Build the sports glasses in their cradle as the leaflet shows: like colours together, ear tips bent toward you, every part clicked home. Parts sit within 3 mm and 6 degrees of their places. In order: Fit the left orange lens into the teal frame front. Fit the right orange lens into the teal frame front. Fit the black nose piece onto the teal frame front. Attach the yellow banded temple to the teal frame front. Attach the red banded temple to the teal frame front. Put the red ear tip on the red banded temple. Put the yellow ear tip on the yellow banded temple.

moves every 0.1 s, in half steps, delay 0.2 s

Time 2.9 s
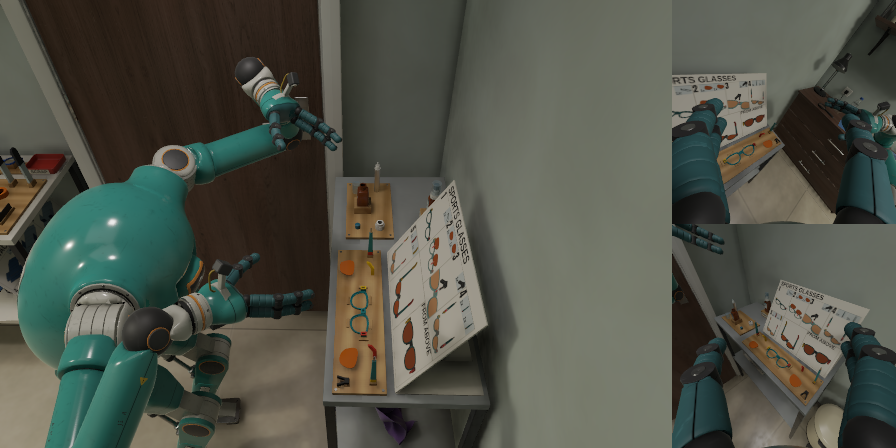C544 R470667387570529565569492428126t500425646i512574647m488574647e398695298 L482643459556527421431462438126t500575645i512426647m488426647e461692542

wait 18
R501502498t500501500i500499500m500499500 Lt500499500i500501500m500501500
R505508493501504503500t500509500i500491500m500491500 Lt500491500i500509500m500509500
R507514490499508504500t500512500i500488500m500488500 Lt500488500i500512500m500512500
R505510493t500511499i500489499m500489499 Lt500489500i500511500m500511500
R501504498499502502500t500508499i500490499m500490499 Lt500492500i500511500m500511500
R500502500500502500500t500506500i500489500m500489500 Lt500493500i500511500m500511500
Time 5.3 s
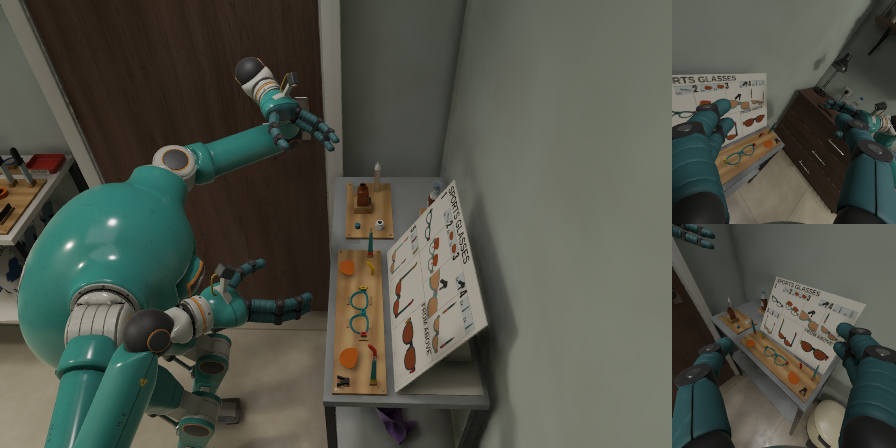C544 R471669386572530562567493426111t500435646i512563647m488563647e398696298 L482643459556527421431462438112t500565646i512436647m488436647e461692542

R500500500t500506500i500488500m500488500 Lt500494500i500511500m500511500
Rt500506500i500488499m500488499 Lt500494500i500511500m500511500
Rt500507500i500488495m500488495 Lt500494500i500511496m500511496
Rt500508500i500487489m500487489 Lt500493500i500511492m500511492
R503500499t500509500i500489486m500489486 Lt500492499i500513485m500513485
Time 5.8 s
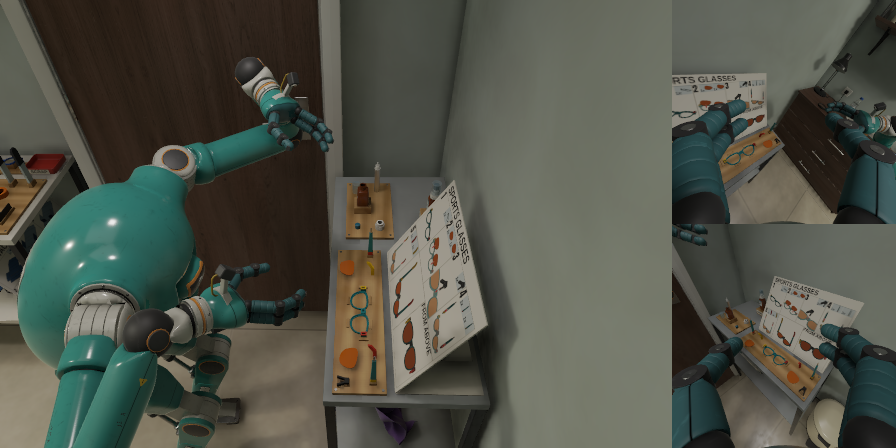C544 R471669385573530562566493425083t500445646i512546646m488546646e398696298 L482643459556527421431462438085t500555646i512452647m488452647e461692542

R508508496499504504500t500509496i500496493m500496493 Lt500491496i500505493m500505493
R517522485499510509500t500509492i500498495m500498495e506504502 Lt500491493i500504493m500504493
R531540473498516513500t500509489e512518504 Lt500491490
R540556462496524519500e521524505 Lt500493492
R547570452494532523500t500503494e523524506 Lt500496494
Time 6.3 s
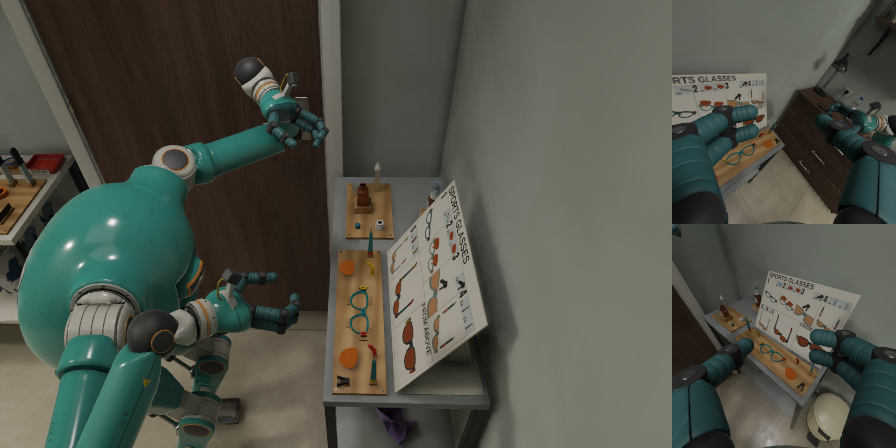C544 R474673383574534558563496422056t500460640i512533633m488533633e398696298 L482643459556527421431462438058t500541641i512467633m488467633e461692542

R551578447495538525500t500503496e529528508 Lt500497495
R550580445495542525500t500502500i500498499m500498499e534526511 Lt500498498
R546582444493546524500t500499502i500500499m500500499e535524512 Lt500497502i500503499m500503499
R538574448492544522500t500501499i500499500m500499500e537522513 Lt500500501i500500499m500500499
R532566454495542518500t500501497i500501500m500501500e537520516 Lt500500499
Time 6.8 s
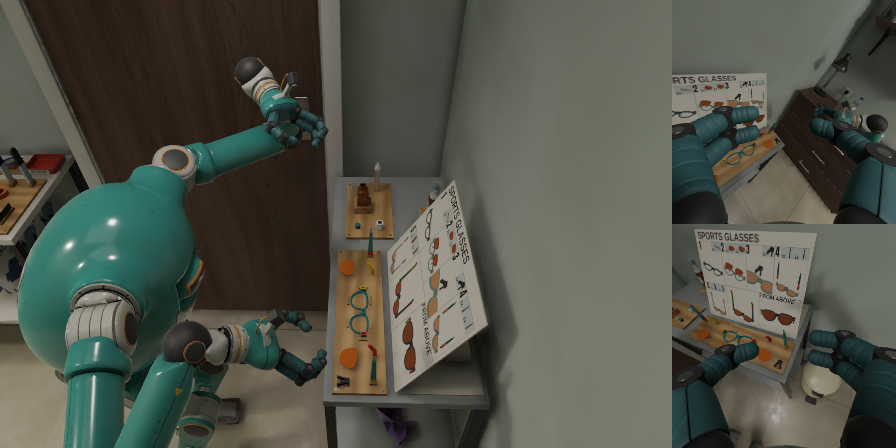C544 R487693369579553530534503406049t500466632i512532631m488532631e405704300 L482643459556527421431462438050t500534632i512468632m488468632e461692542

R524556461495540514500e533518513 Lt500500496i500499500m500499500
R516542470494532508500e527512514 Lt500500497
R509530480495524507500e520508509
R505516489498516503500e515502506
R503508495e508502503
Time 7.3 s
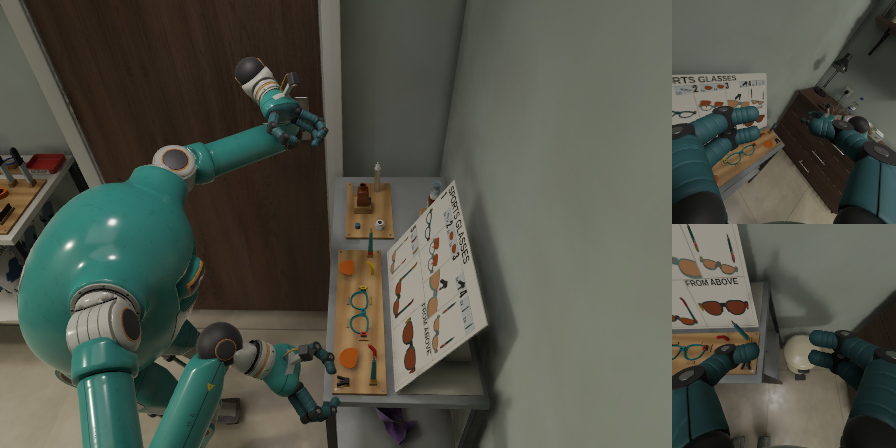C544 R494709357576565500499501400049t500467630i512532631m488532631e414710304 L482643459556527421431462438048t500533630i512468631m488468631e461692542

hold
hold
hold
R502506508498496506500 L504508501502500501500
R502512518496494512500 L506514502505500503500
R505518528496492517500 L509520501505498506500
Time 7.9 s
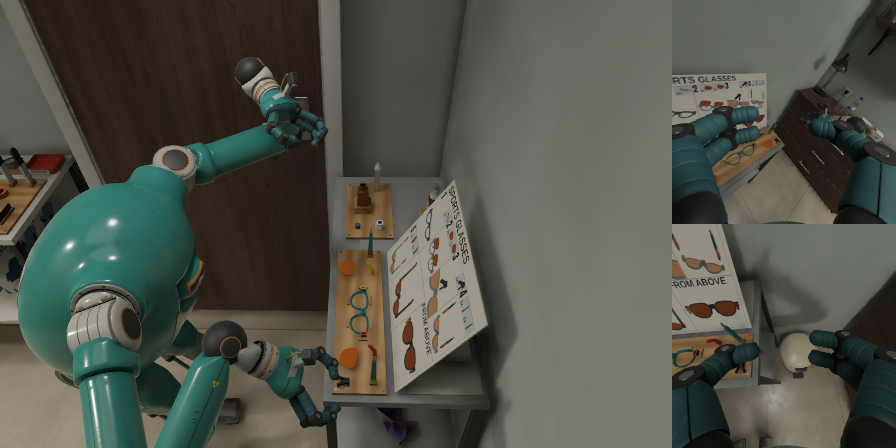C544 R495711356575566496494501400049t500466630i512533631m488533631e416710304 L482643459556527421431462438049t500534630i512468631m488468631e461692542

R505524535495488521500 L512524501507498507500
R507530543495486525500 L513532502509498508500
R509534547495484528500 L515536503509498508500
R509534550496484531500e559494534 L518542502510498510500
R508534549496484531500e553480532 L520546502514498512500
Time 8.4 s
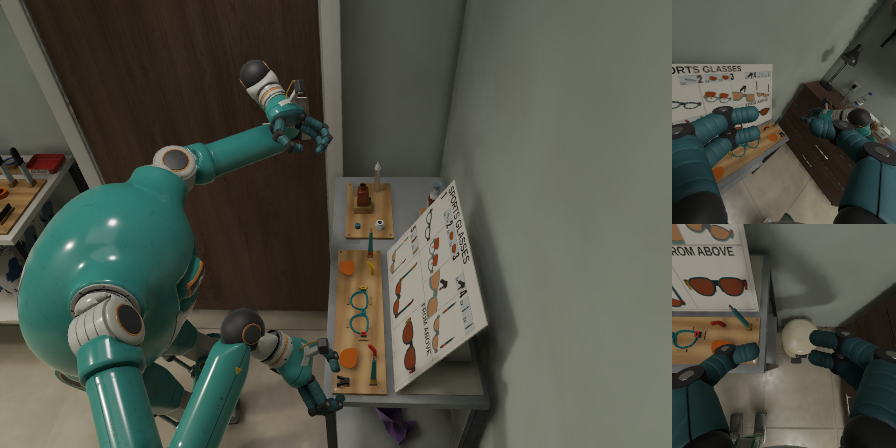C544 R496717364563578499503496400049t500467630i512533631m488533631e426706308 L485649459555534424434462435049t500534630i512468631m488468631e460693543

R506534551494484530500e550470530 L520548502515498513500
R508534549494484530500e549470531 L520550502514498512500
R509534550497484529500e550480537 L522548503514496512500
R509534550497484529500e549488541 L520546502514496512500
R509536550495484528500e549484546 L516542501512498511500
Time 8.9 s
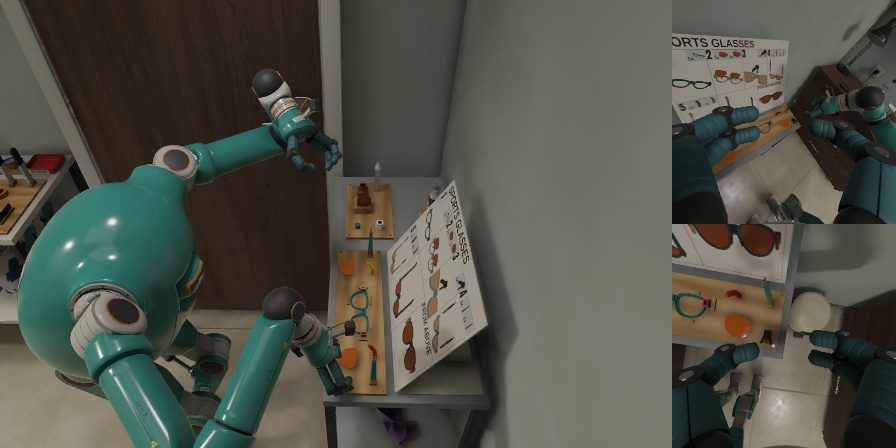C544 R497727378538593502520494402049t500466630i512533631m488533631e441701317 L490663460552549430439463429049t500534630i512468631m488468631e459696543

R510534548495484528500e544482545 L515538503510498510500
R507536546495484528500e542492548 L513534502509498508500
R508534542496486524500e538498548 L512528501507498507500
R507534532496490519500e529496539 L509522501505498506500
R504528522498494513500e518500527 L506516502505500503500
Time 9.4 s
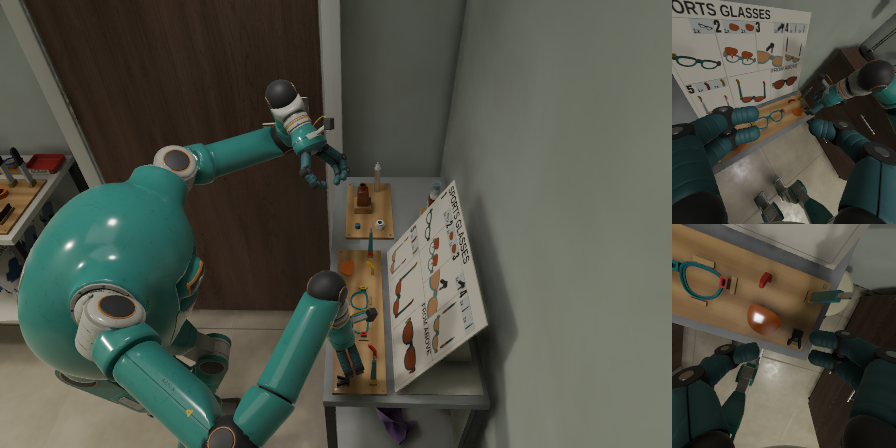C544 R499737392511599502536498407049t500466630i512533631m488533631e454697329 L495674460548561437445466424049t500534630i512468631m488468631e460697543

R502516511498496506500 L503508499503500502500
R501506503
hold
L500500500
R500502500
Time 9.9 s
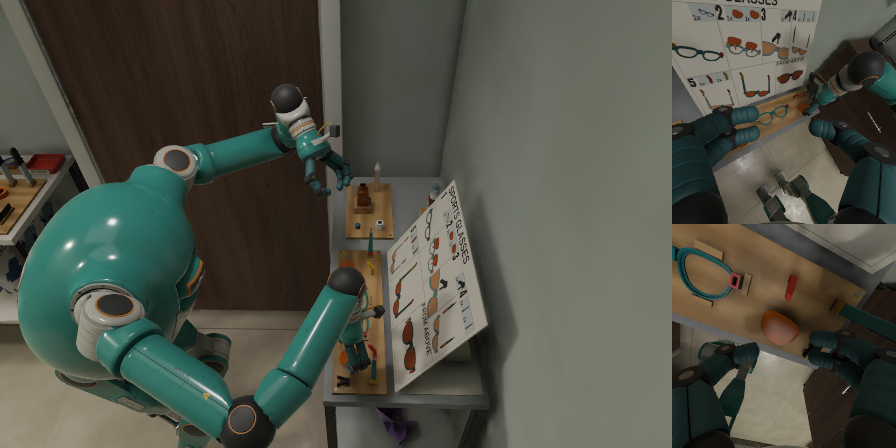C544 R500743397500600499542500409049t500466630i512533631m488533631e459697336 L496678460547565440446467423049t500534630i512468631m488468631e460697543

R499514504
R498528506503502499500
R498532506
R499528504
R499524504500502500500
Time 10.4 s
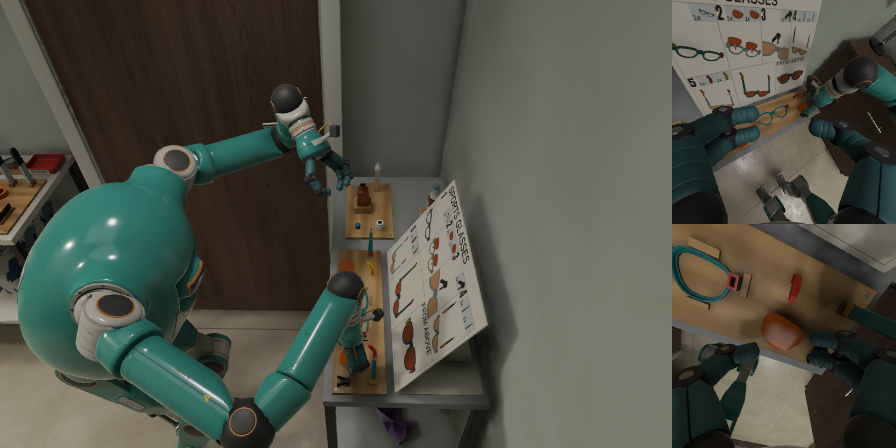C544 R500747398500600501541501409049t500466630i512533631m488533631e459699336 L496678460547565440446467423049t500534630i512468631m488468631e460697543

R501518503
R502510501
hold
hold
hold
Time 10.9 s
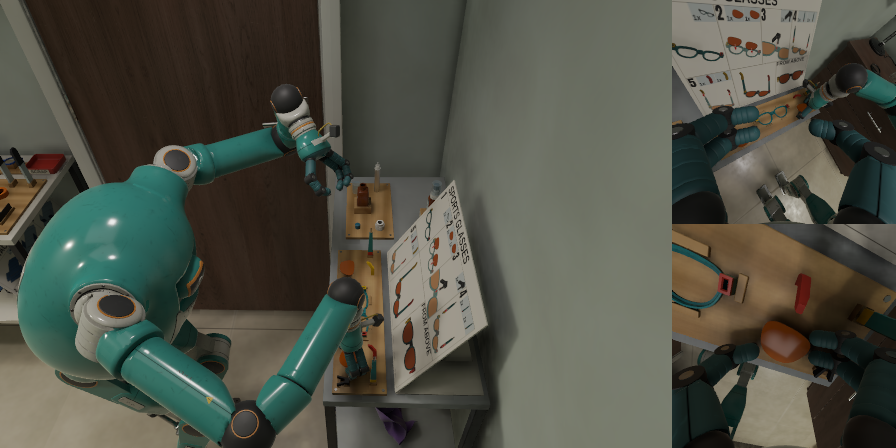C544 R500751399500600501540501408049t500466630i512533631m488533631e458702336 L496678460547565440446467423049t500534630i512468631m488468631e460697543

Rt500508500i500491500m500491500
Rt500511500i500488500m500488500
Ri500488500m500488500
Rt500501499i500500499m500500499
Rt500503497i500499498m500499498
Rt500504497m500499498
R500498500
